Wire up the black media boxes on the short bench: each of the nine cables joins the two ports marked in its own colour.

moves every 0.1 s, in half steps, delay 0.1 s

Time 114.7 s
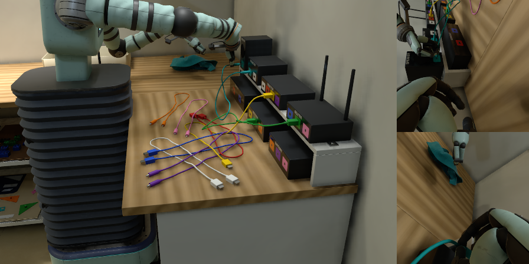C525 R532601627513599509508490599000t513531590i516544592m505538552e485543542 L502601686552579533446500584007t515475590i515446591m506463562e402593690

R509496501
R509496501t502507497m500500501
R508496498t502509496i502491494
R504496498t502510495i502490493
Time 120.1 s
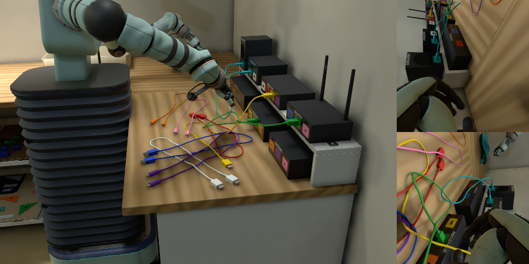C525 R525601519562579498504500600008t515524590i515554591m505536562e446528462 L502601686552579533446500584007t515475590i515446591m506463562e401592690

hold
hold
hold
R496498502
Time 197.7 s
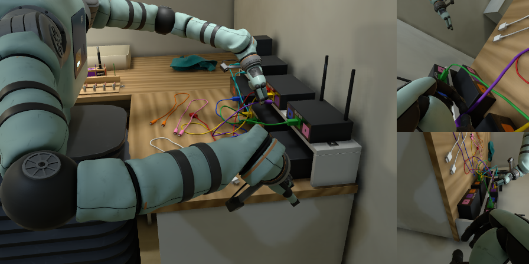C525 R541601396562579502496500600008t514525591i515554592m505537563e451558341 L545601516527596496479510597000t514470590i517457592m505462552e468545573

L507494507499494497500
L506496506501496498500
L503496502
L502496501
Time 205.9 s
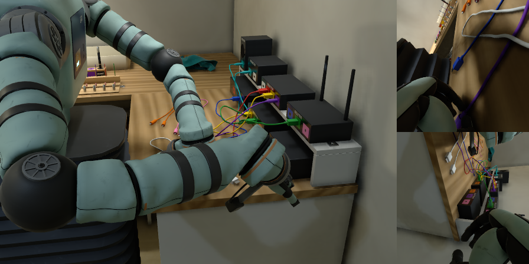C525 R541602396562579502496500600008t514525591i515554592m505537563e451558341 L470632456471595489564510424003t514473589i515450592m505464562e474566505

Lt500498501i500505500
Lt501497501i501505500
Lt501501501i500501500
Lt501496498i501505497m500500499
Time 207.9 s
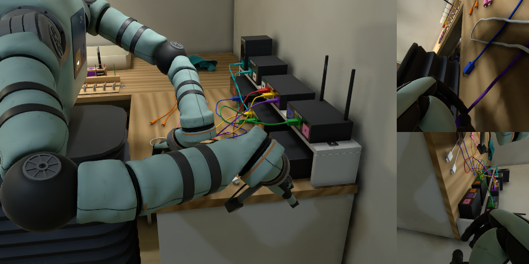C525 R540604396560580500499500600008t514525591i515554592m505537563e451559341 L471623457471595488566511426000t514470590i516456592m506463553e478561508

R488540516501518510500 L539482513500444500500m500499500
R492520509501510506500 L542492515500438500500
L544496514500436500500
L544496514500436500500
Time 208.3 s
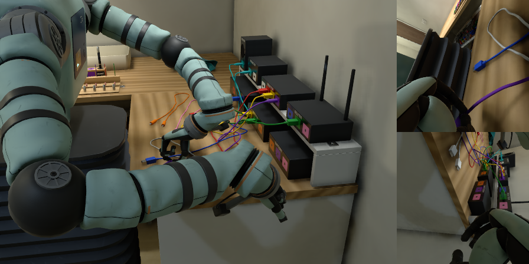C525 R538613399553585494512500599008t514525591i515554592m505537563e452562343 L479619459478595478590511458000t514470590i516456592m506462553e481560519

L544496514501436498500
L544498514501436498500e496506554
L544498514500436500500
L544498514500438500500t502492497i502508496
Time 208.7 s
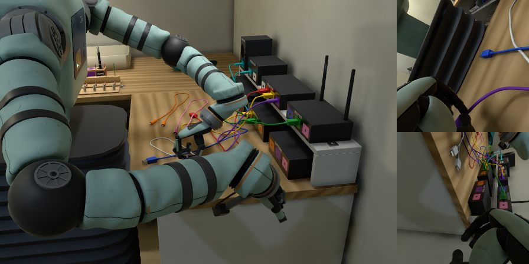C525 R538613399553585494512500599008t514525591i515554592m505537563e452562343 L490619461491595471599511506000t514470590i516456592m506462553e480562532

L544498514498438499500t502491496i502509495
L544496514498436499500t502490495i502510494
L544498514500436500500t502488493i503512492
L544498514500438500500t502487493i503513491
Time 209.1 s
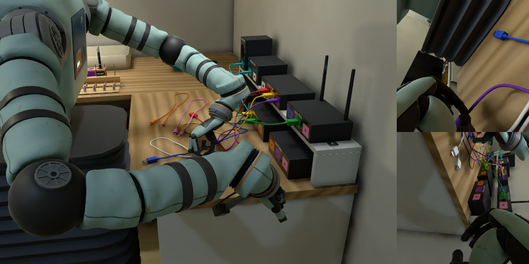C525 R538613399553585494512500599008t514525591i515554592m505537563e452562343 L500619464506595470585511552000t514469590i516456592m506462553e476564543

L544496514500438500500t502486493e488498540
L542498515500436500500
L544498514498436499500
L544496514498436499500
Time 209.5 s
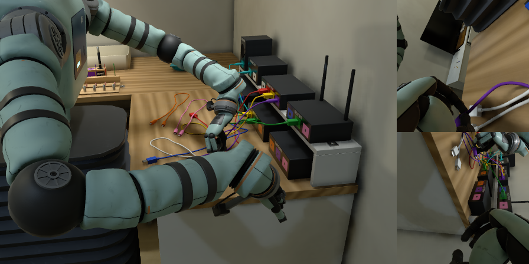C525 R538613399553585494512500599008t514525591i515554592m505537563e452562343 L511619467518596478551510585000t514469590i516456592m506462553e473564552

L545498515501436498500
L550502515501436498500
L555506514498440499500
L565518513500456500500
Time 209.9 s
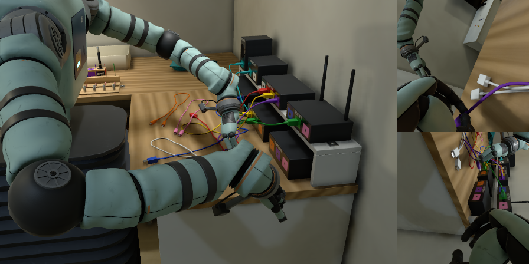C525 R538613399553585494512500599008t514525591i515554592m505537563e452562343 L522619471527596489505510599000t514469590i516456592m506462553e472562556

L571528512500474500500
L560522510
L542512508
L521502504501500498500
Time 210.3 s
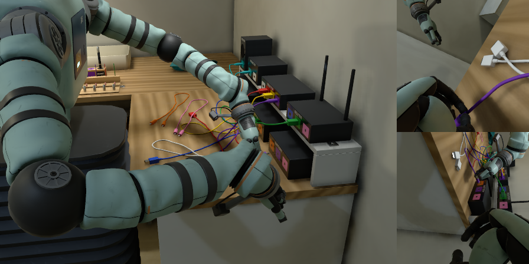C525 R538613399553585494512500599008t514525591i515554592m505537563e452562343 L537624474528596495482511598000t514469590i516456592m506462553e474564550

R496496502 L506498502
Lt502488494i502512492
Lt502492496i502508495
Lt501494497i501507496
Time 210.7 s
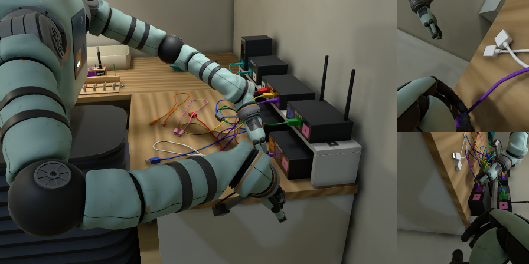C525 R538613399553585494512500599008t514525591i515554592m505537563e452562343 L540625474529596495482510598000t514469590i516456592m506462553e475564548

L502498504500496504500
L507498507497492508500
L506498506
L503498502
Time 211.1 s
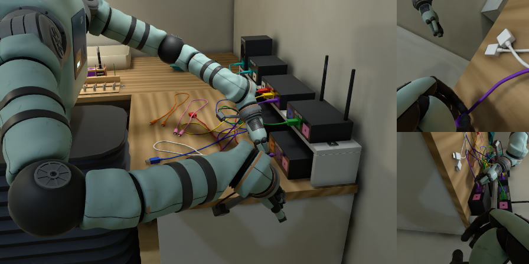C525 R538613399553585494512500599008t514525591i515554592m505537563e452562343 L541625475526596495479511597000t514470590i516456592m506462553e475564547

L503496502
L503496502
L506496502
L509496501t502491496i502508495
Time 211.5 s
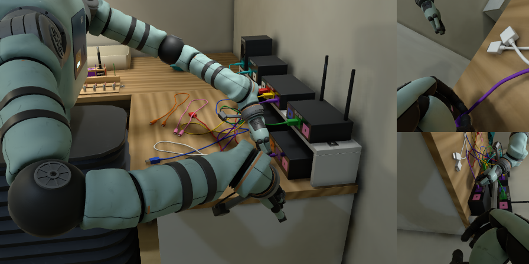C525 R538613399553585494512500599008t514525591i515554592m505537563e452562343 L542626475526597495478511597000t514470590i516456592m506462553e475564547

L512494503t502490495i502509494
L512494503t501489494i502511493
L509496504t501487494i502512492
Lt501486493i503513491
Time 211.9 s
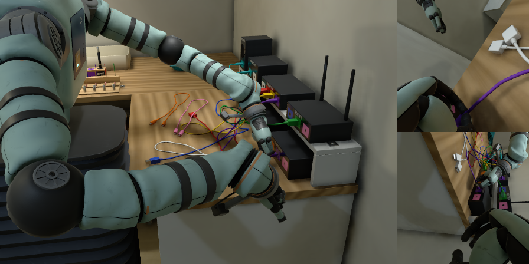C525 R537613399553585494512500599008t514525591i515554592m505537563e452562343 L543625475525597495479511597000t515470590i516456592m506462553e476564545

hold
hold
L509496504
L511496505
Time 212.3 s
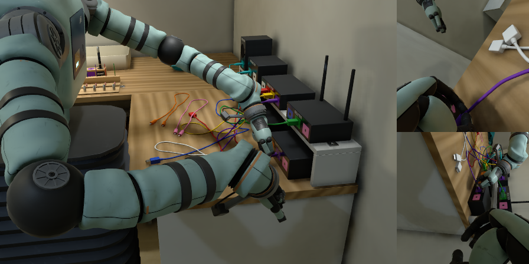C525 R537613399553585494512500599008t514525591i515554592m505537563e452562343 L544625475526597495479511597000t516469590i516456592m506462553e476565544

L513494506
L515496507
hold
hold
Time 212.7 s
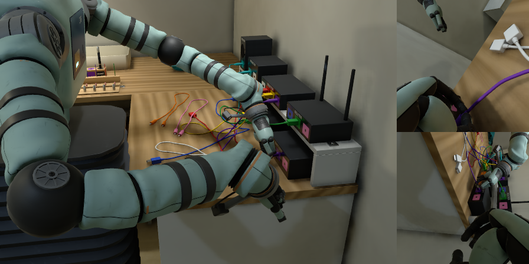C525 R537613399553585494512500599008t514525591i515554592m505537563e452562343 L545625475525597495479511597000t516469590i516456592m506462553e476565543

L504496505
L501496503
L499498502
hold
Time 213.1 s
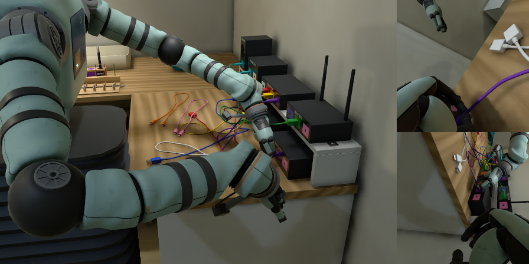C525 R538613399553585494512500599008t514525591i515554592m505537563e452562343 L544625475526596495478511597000t515469590i516456592m506462553e476565544

hold
L501496503502500501500t501488494i503511492
Lt500495497i501503496m500502503
Lt499503500i499493499m500501507
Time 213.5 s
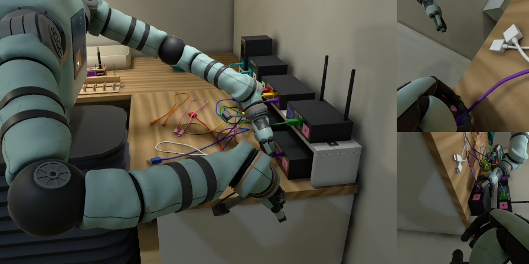C525 R538613399553585494512500599008t514525591i515554592m505537563e452562343 L544625475525597496478510597000t515469590i516456592m506462553e476564544

Lt499506501i499490500m500501508
Li499490501
Lt499505501
Lt500502500i500498500m500500502
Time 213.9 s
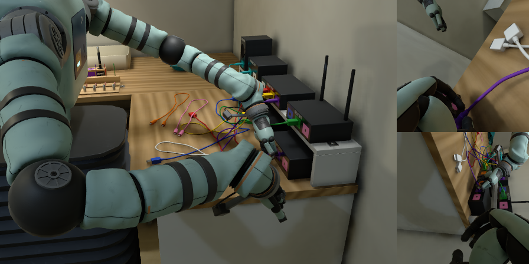C525 R538613399553585494512500599008t514525591i515554592m505537563e452562343 L545625475525597496478510597007t514474591i515446592m506463561e476564544

Li500501500
hold
L497498501t500499500
L486484500
L464460496e503472535
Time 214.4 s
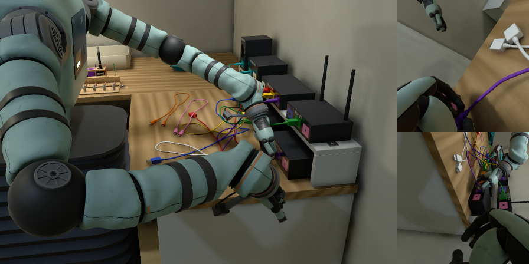C525 R538613399553585494512500599008t514525591i515554592m505537563e452562343 L544625475525597496478510597008t514475591i515446592m506464563e476564544

L438454496498510499500e497468548
L415466500498530499500
L411480502500548500500
L426488505500560500500
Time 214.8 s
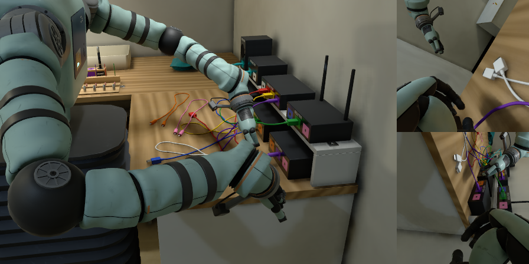C525 R538613399553585494512500599008t514525591i515554592m505537563e452562343 L530617474525596492493510599007t514475591i515446592m506464563e475559554

L439494506499568502500
L445496508499570502500
L449496510499568502500
L450496511500568500500
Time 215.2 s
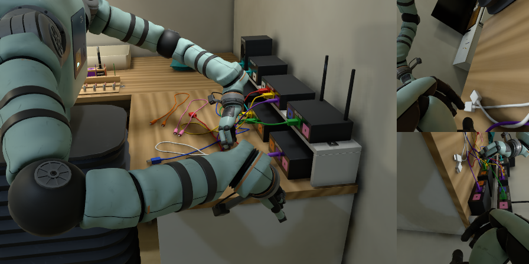C525 R538613399553585494512500599008t514525591i515554592m505537563e452562343 L517617475518596481541510591007t514475591i515446592m506464563e473561556

L451496509500570500500
L451496509500570500500
L451496509499568502500
L452498512499568502500
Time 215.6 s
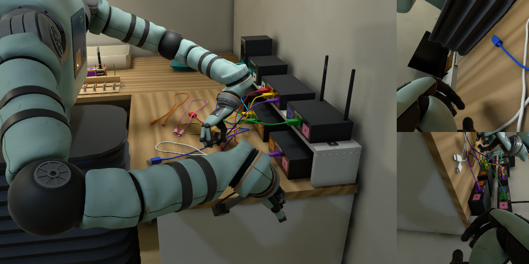C525 R538613399553585494512500599008t514525591i515554592m505537563e452562343 L506616476507596474580510559007t514475591i515446592m506464563e475562551

L452498512500570500500
L451496509500570500500e520484465
L452496512500568500500e519484467
L452496512499568502500e514486466
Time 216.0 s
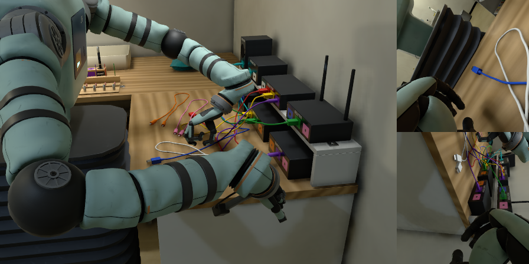C525 R538613399553585494512500599008t514525591i515554592m505537563e452562343 L496617478493596474599510511007t514475591i515446592m506464563e478559545

L452496512499568502500
L450498511499568502500
L453498510500568500500
L455498511500568500500
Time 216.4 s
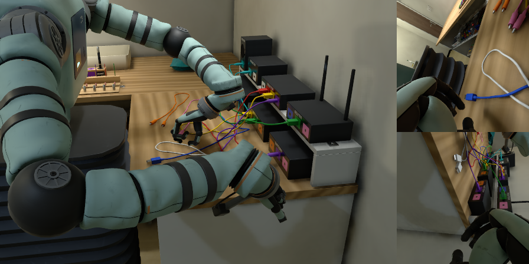C525 R538613399553585494512500599008t514525591i515554592m505537563e452562343 L485617480480596480592510461007t514475591i515446592m506464563e481557539

L454498513500568500500
L452500512500566500500
L455504511502564501500e509488468
L460506510501560503500e507484467
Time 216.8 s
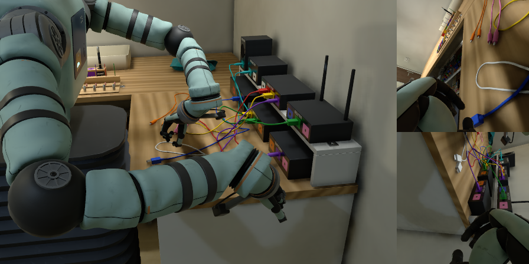C525 R538613399553585494512500599008t514525591i515554592m505537563e452562343 L475617483473596492560510421007t514475591i515446592m506464563e482555533

L469514508499546502500e502500475
L480526506500526500500
L491526503500512500500
L496512502
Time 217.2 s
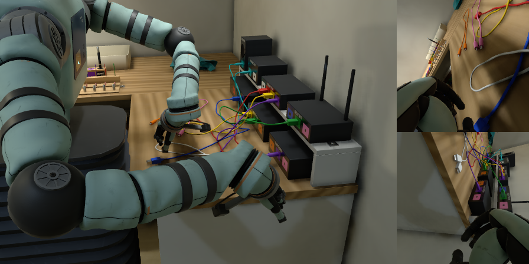C525 R538613399553585494512500599008t514525591i515554592m505537563e452562343 L469622484471596500534511407007t514475591i515446592m506464563e483555528

hold
hold
hold
L500514504499498502500
L498530506
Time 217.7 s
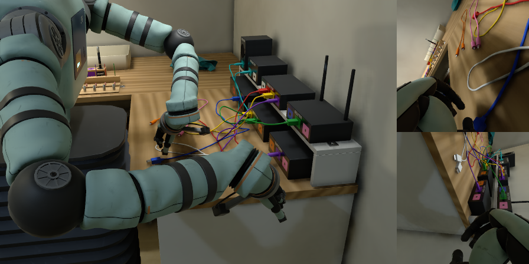C525 R538613399553585494512500599008t514525591i515554592m505537563e452562343 L469623484471596500534511406007t514475591i515446592m506464563e482557528

L498532506
L498528503500500500500
L499522502
L499514502
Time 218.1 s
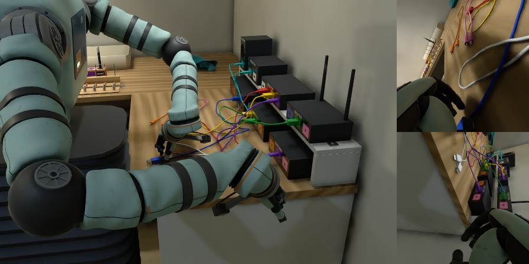C525 R538613399553585494512500599008t514525591i515554592m505537563e452562343 L469630485470595500535511407007t514475591i515446592m506464563e480562528

L499506502
hold
Lt501501501
hold
Lt501500501i500503500
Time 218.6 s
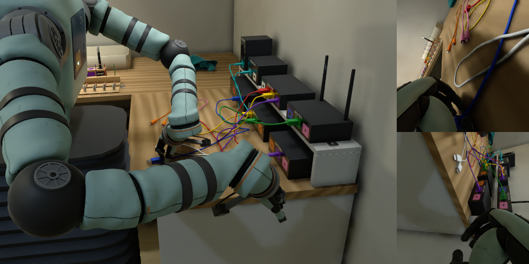C525 R538613399553585494512500599008t514525591i515554592m505537563e452562343 L469632485470595500535510407007t514474590i515446592m506464563e479564528

Lt501497501i501505500
Li501505500
Lt501497501i501505500
Li500505500
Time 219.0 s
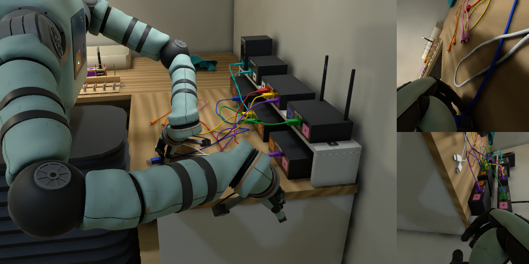C525 R538613399553585494512500599008t514525591i515554592m505537563e452562343 L469632485470595500535510407002t514472590i516451592m506464563e479564528

Lt500498501i500505500
Lt500497501i500505500
Lt500499500i500502500
Lt501496498i501505497m500500499
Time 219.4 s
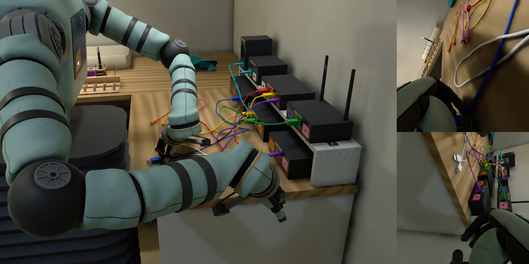C525 R538613399553585494512500599008t514525591i515554592m505537563e452562343 L469632485470595500535510407000t514470591i516455592m506464563e479564528

Lt502490495i502510494m500500497
Lt503486492i503513491
L499496502t502487493m500500497
L499492502i502512492m500500497
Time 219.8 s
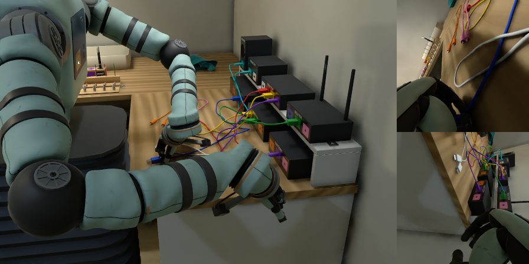C525 R538613399553585494512500599008t514525591i515554592m505537563e452562343 L469632485470595500535511407000t515469589i516457591m506463560e479564528

L496482502t501489495i502510494
L496474502t501494498i501507497m500500497
L499468502t501495498i501505497
L497468501i501506497m500500497
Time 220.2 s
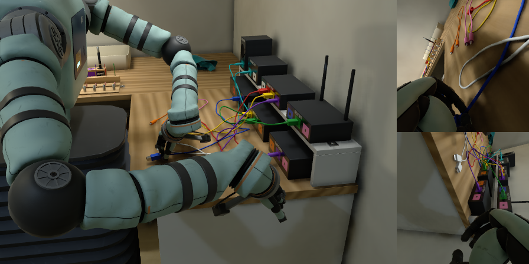C525 R538613399553585494512500599008t514525591i515554592m505537563e452562343 L469628485470595500534511407000t514469590i516456591m506463556e480562528

L499478502t501494497
Lm500500498
hold
hold
R509470504497500493500 L504466500499492502500m500499499
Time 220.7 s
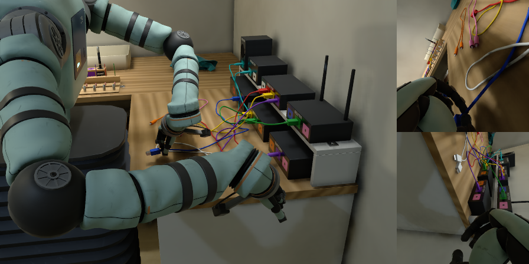C525 R538613399553585494512500599008t514525591i515554592m505537563e452562343 L469625485470595500535511407000t515470590i517456591m506463554e482558529

R518444505497500486500 L512436500499480502500
R519442503497500486500 L525442502500460500500t501493497i500507496
R516452505498500489500 L539460502499442502500t501492496i500508495
R509472504500500493500 L545472500497434501500t501490495i501510494
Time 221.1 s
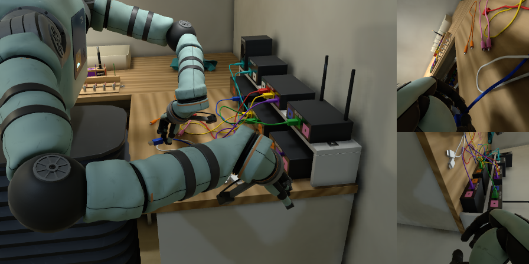C525 R541605399559581492512500599008t514525591i515554592m505537563e453559342 L473615485470595494549510414000t515470590i517456591m506462553e484550532

L547478501497432501500t501489494i501511493e493502541
L547482501498432499500t501493497i500507496
L545482500498434499500
L545484500498434499500t501494498i501506497
